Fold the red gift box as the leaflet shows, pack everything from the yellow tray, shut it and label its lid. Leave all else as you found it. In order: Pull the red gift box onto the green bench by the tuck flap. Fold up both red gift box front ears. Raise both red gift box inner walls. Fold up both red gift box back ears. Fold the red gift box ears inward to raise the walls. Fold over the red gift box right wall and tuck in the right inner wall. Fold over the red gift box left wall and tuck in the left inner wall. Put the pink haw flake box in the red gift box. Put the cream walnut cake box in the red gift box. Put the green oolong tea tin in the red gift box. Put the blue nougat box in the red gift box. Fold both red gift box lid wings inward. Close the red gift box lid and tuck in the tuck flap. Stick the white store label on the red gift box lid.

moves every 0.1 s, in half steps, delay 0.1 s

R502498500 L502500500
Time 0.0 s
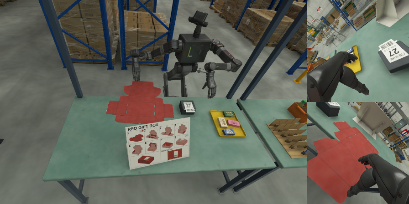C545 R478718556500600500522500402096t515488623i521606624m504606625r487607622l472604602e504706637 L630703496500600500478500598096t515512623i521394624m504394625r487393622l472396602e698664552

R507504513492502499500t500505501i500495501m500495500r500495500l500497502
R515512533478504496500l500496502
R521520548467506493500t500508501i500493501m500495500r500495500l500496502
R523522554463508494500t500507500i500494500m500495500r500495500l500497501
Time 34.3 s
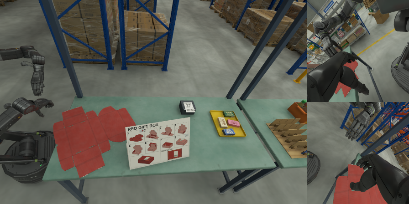C545 R334701418499599511491489599061t515509625i521584626m504585625r488585622l472587610e299671326 L300701467502599486487514598096t515512623i521394624m504394625r487393622l472396602e246672553

B497471524
B498474522
B498477519
B498479517
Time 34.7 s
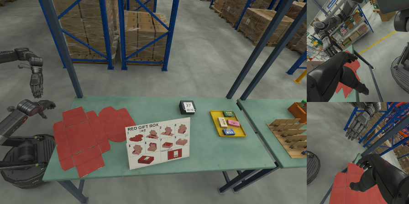C545 R339701415498599510483489598061t515509625i521584626m504585625r488585622l472587610e311671320 L302701461503599486480514597096t515512623i521394624m504394625r487393622l472396602e242672542

B498482515
B499485512
B499488510
B499491508
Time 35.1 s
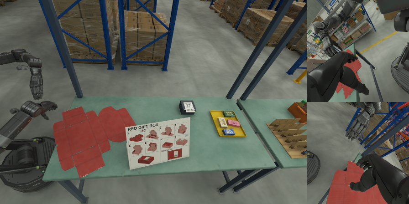C545 R342701413497599510479489597061t515509625i521584626m504585625r488585622l472587610e319671317 L303701458503599487476514596096t515512623i521394624m504394625r487393622l472396602e240672536

B499494505
B500497502
hold
hold
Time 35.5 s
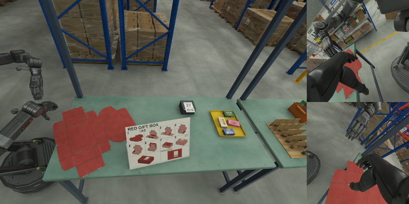C545 R343701412497599510478489597061t515509625i521584626m504585625r488585622l472587610e322671316 L304701457504599487475514596096t515512623i521394624m504394625r487393622l472396602e239672533

hold
hold
hold
B500496500
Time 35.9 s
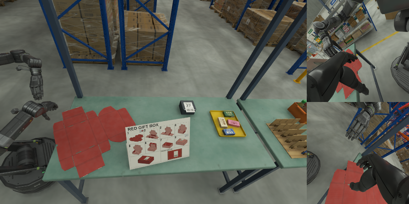C545 R343701412497599510478489597061t515509625i521584626m504585625r488585622l472587610e322671316 L304701457503599487475514596096t515512623i521394624m504394625r487393622l472396602e239672533

B500488501
B499478501
B499470501
B499462501
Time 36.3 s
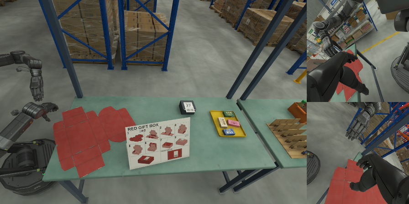C545 R346701408498599510478490597061t515509625i521584626m504585625r488585622l472587610e325671312 L307701452504599486474514596096t515512623i521394624m504394625r487393622l472396602e241672529

B499455502
B498449503
B498445503
B498443502
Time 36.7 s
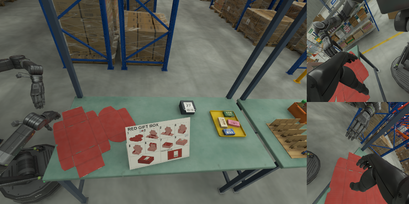C545 R357701390497599510477490597061t515509625i521584626m504585625r488585622l472587610e336671296 L318701435504599486474514595096t515512623i521394624m504394625r487393622l472396602e251672513

B498440502
B499441503
B499441503
B498444503
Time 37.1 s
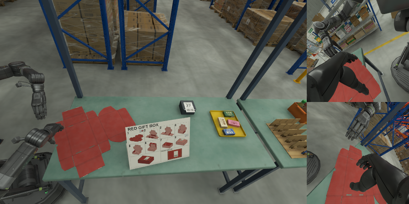C545 R371701369497599510476489597061t515509625i521584626m504585625r488585622l472587610e350671275 L331701412504599487473514595096t515512623i521394624m504394625r487393622l472396602e263672491

B498448502
B499454502
B499461502
B499468502
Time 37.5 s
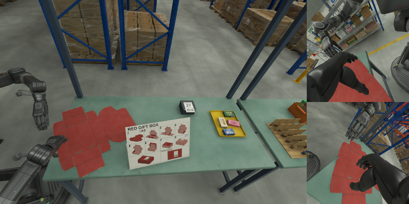C545 R383701350497599510476489596061t515509625i521584626m504585625r488585622l472587610e363671256 L343701394504599487472514595096t515512623i521394624m504394625r487393622l472396602e275672471

B499476501
B499486500
hold
hold
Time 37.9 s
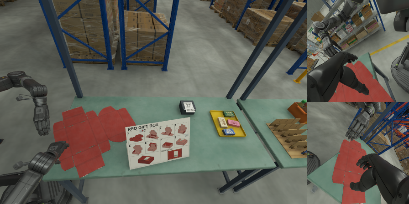C545 R388701343497599510475489596061t515509625i521584626m504585625r488585622l472587610e369671247 L347701387504599487472514595096t515512623i521394624m504394625r487393622l472396602e280672462

hold
hold
hold
hold
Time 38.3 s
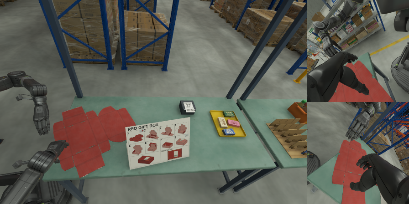C545 R387701344497599510475490596061t515509625i521584626m504585625r488585622l472587610e369671247 L347701388504599486472514595096t515512623i521394624m504394625r487393622l472396602e280672462

hold
hold
hold
hold
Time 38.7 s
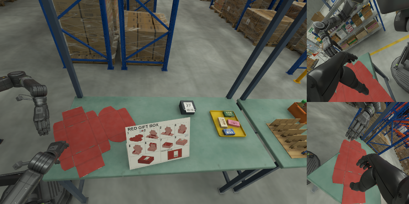C545 R388701344497599510475489596061t515509625i521584626m504585625r488585622l472587610e369671247 L347701387504599487472514595096t515512623i521394624m504394625r487393622l472396602e280672462

hold
hold
Li499500500m500507500r500502500
Li497500500m500533494r500520501l501508504
Li495500500m501555473r501551487l503537506
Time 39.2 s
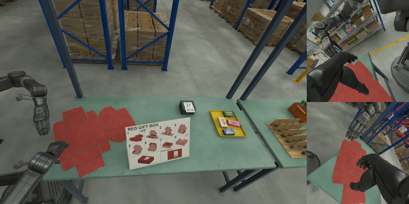C545 R388701344497599510475489596061t515509625i521584626m504585625r488585622l472587610e369671247 L347701387504599487472514595096t515512623i521394624m504395625r487394622l472396602e280672462

Li495500500m502550457r502562457l507561486
Lm502527461r502541448l506553460
Lr502515463l504526456
Lm501503492r501501487l500504474
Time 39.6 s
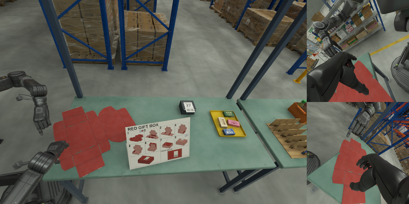C545 R388701344497599510475489596061t515509625i521584626m504585625r488585622l472587610e369671247 L347701387504599487472514595072t515512623i515395624m506455585r489459583l478457589e280672462

Lm500501495l500500492
Lm500500496r500499496l501500495
Ll501499496
Lr500500498l500499497
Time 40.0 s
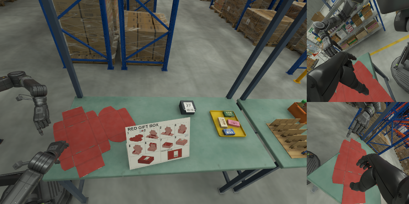C545 R388701344497599510475489596061t515509625i521584626m504585625r488585622l472587610e369671247 L347701387504599487472514595072t515512623i515395624m506457575r490460569l479462563e280672462

Lr500500499
Rt500499500i500502500m500498500
Rt500495501i498507501m500485494r500493498l500499500
Rt500487500i496515500m501470480r500475488l503479499
Rt500482499i495517499m502466462r502459466l506456482
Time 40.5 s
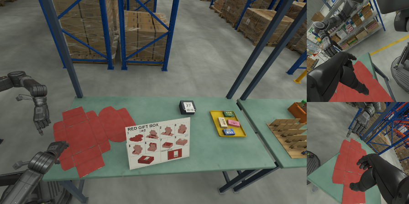C545 R388701344497599510475489596062t515506625i520590626m504575622r488580620l473585610e369671247 L347701387504599487472514595072t515512623i515395624m506456574r490460566l479461560e280672462

Rt500485498i496513498m502476461r503465453l506456460
Rr502482463l506478454
Rr501496482l502496471
Rm500499494l500500490
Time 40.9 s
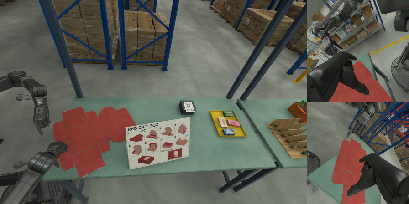C545 R388701344497599510475489596071t515489623i515605624m506544580r490540572l479538567e369671247 L347701387504599487472514595072t515512623i515395624m506456575r490460566l479461560e280672462

Rm500500495r500500498l500500498
Rr500500498l500500498
Rr500500498
Rr500500498
Rr500500498l500500499
R498504500e500512502 L498506500e502520496
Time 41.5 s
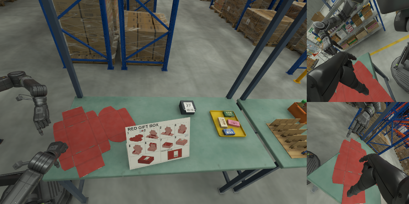C545 R388701344497599510475489596072t515488623i515605623m506544574r490539568l479539561e369671247 L347701387504599487472514595072t515512623i515395624m506456574r490460566l479461560e280672462

R498518500r500501499e500530502 L498518500e505548493
R498534502r500501499e502548504 L498534500e507572491
R498546502e502554504 L498544502e507580493
R498554502e502558502 L498554502e507582493
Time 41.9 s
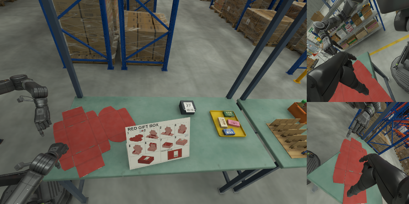C545 R388705344497599510476489596072t515488623i515605623m506544574r490540567l479539560e369676247 L347705387504599487472514595072t515512623i515395624m506456574r490460566l479461560e281681461

R498554500e502556502 L498554500e508578495
R498546500498500502500e504552502 L498548500e510570497
R498542500e504548502 L498540502500500500500e510562499
R498540502500500500500e504544500 L498540500e510560501
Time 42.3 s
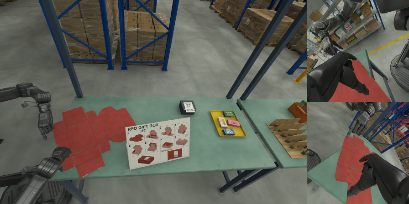C545 R388716344496599510476490596072t515488623i515605623m506544574r490540566l479539560e370688247 L347716387504599487472514595072t515512623i515395624m506456574r490460566l479461560e282697460

R498540502e504544498 L498540500e510560501
R498538500e504544498 L498540500e512560503
R498542500e504546498 L498542500e512562503
R496544500e504546498 L498544500e512564503
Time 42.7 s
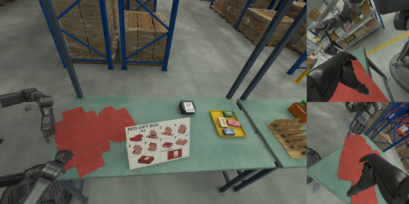C545 R388725344496599510476490596072t515488623i515605623m506544574r490540566l479539560e371697247 L347725387504599487472514595072t515512623i515395624m506456574r490460566l479461560e284710460

R496540500e504544498 L498542502e512564503
R496534500e506542497 L496536500e516560502
R496522500e506538499 L496522498e520554504
R496508500500500498500e504524500 Le516534500
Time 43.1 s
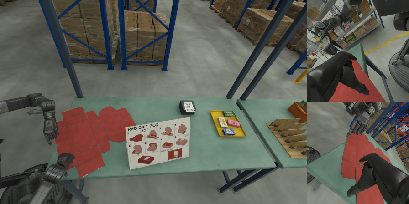C545 R388734344496599510476490596072t515488623i515605623m506544574r490540566l479539560e371706247 L347734387504599486472514595072t515512623i515395624m506456574r490460566l479461560e287723461

R496498500e502508500 L496498500
Re500500500
hold
hold
